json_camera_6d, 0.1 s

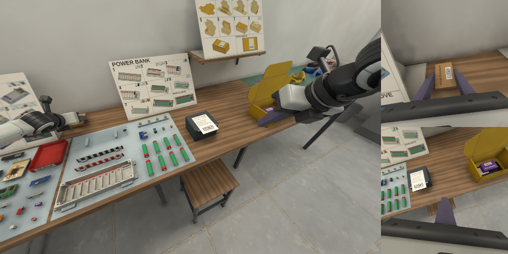R 239 -15 422, -16 29 94, 99 11 13, 0. L -596 -38 670, -32 -9 94, 92 -27 29, 58. Base. Head 0 43. Camera 456, 0 -73 -68
{"right": {"position": [0.239, -0.015, 0.422], "rotation": [0.071, -0.951, 0.302, 0.985, 0.115, 0.128], "gripper": 0.000}, "left": {"position": [-0.596, -0.038, 0.670], "rotation": [-0.226, -0.959, -0.170, 0.920, -0.267, 0.287], "gripper": 0.058}, "base": [0.000, 0.000, 0.000], "head": [-0.001, 0.750]}

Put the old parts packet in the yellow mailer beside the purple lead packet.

{"right": {"position": [0.239, -0.015, 0.421], "rotation": [0.072, -0.951, 0.301, 0.985, 0.115, 0.129], "gripper": 0.000}, "left": {"position": [-0.582, -0.044, 0.621], "rotation": [-0.225, -0.959, -0.170, 0.920, -0.267, 0.286], "gripper": 0.054}, "base": [0.000, 0.000, 0.000], "head": [-0.001, 0.750]}
